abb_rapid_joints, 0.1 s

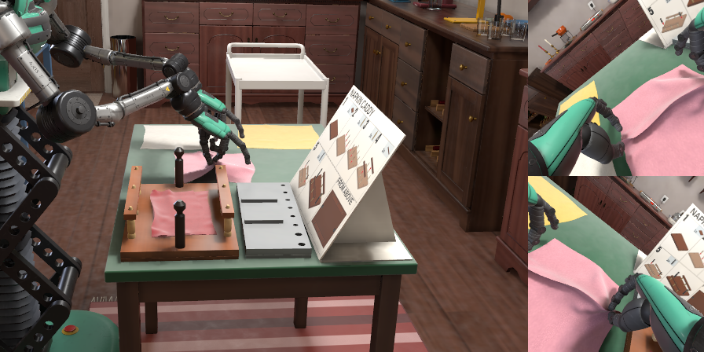R joints 31 6 -51 82 0 -72 54, 482 37 817, -3 4 -100, 100 -1 -3, 39, tips 13 36 125, 21 48 121, 4 131 119, -10 38 59, -21 37 55. L joints 18 42 -33 98 26 -57 34, 487 237 817, -1 -4 -100, -100 2 1, 53, tips 10 -25 124, 21 -55 123, 4 -131 118, -10 -38 58, -21 -37 55. Torso joints 324. Base. Camera 385 -1682 1406, 12 93 -34, 99 -12 3
T_ROB_R: MoveAbsJ [31.1,5.7,-51.5,81.8,-0.1,-72.5,53.7], vmax, fine, tool0;
T_ROB_R: g_MoveTo 39.0;
T_ROB_R: Set_thumb [13.0,35.6,124.8];
T_ROB_R: Set_index [21.1,47.9,120.9];
T_ROB_R: Set_middle [4.5,131.3,118.5];
T_ROB_R: Set_ring [-9.8,37.8,58.8];
T_ROB_R: Set_little [-21.2,37.4,54.7];
T_ROB_L: MoveAbsJ [18.0,41.7,-32.6,97.6,26.0,-56.5,34.4], vmax, fine, tool0;
T_ROB_L: g_MoveTo 52.6;
T_ROB_L: Set_thumb [10.2,-25.5,124.0];
T_ROB_L: Set_index [20.5,-54.8,122.9];
T_ROB_L: Set_middle [3.9,-131.3,118.2];
T_ROB_L: Set_ring [-10.2,-38.1,58.2];
T_ROB_L: Set_little [-21.3,-37.3,54.7];
Set_torso [324.5];
Set_base [0.0,0.0,0.0];

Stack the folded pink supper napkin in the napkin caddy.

T_ROB_R: g_MoveTo 36.6;
T_ROB_R: Set_thumb [13.6,36.7,124.5];
T_ROB_R: Set_index [20.7,45.8,119.9];
T_ROB_R: Set_middle [4.5,131.0,118.4];
T_ROB_R: Set_ring [-9.9,37.9,58.9];
T_ROB_R: Set_little [-20.6,37.2,55.1];
T_ROB_L: g_MoveTo 60.7;
T_ROB_L: Set_thumb [9.8,-21.6,123.9];
T_ROB_L: Set_index [20.5,-64.9,124.9];
T_ROB_L: Set_middle [4.0,-130.7,118.6];
T_ROB_L: Set_ring [-10.3,-37.7,58.8];
T_ROB_L: Set_little [-20.4,-37.1,55.0];
